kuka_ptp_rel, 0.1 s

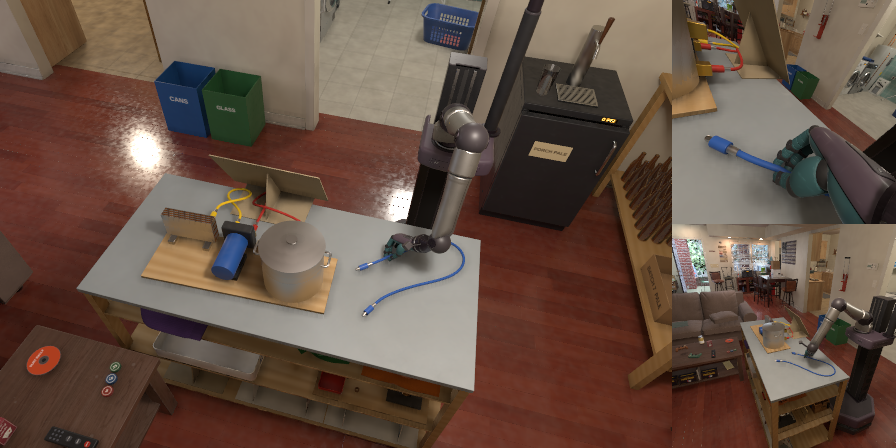R joints -6 65 -5 88 139 -59 1, 499 -133 21, 19 -32 -93, -76 -65 7, 0, tips 16 39 125, 24 56 126, 5 49 126, -10 43 56, -22 42 51. Torso joints 749. Base. Camera 1538 -135 1325, -65 -13 -75, -24 97 4

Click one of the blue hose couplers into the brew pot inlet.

GRIP(8.8)
SET_thumb({thumb_x -1.1, thumb_y -17.1, thumb_z 3.0})
SET_index({index_x -0.1, index_y 12.1, index_z 1.0})
SET_middle({middle_x 0.0, middle_y 14.0, middle_z 2.0})
SET_ring({ring_x 0.0, ring_y -2.0, ring_z 5.1})
SET_little({little_x -1.0, little_y 1.0, little_z 2.0})
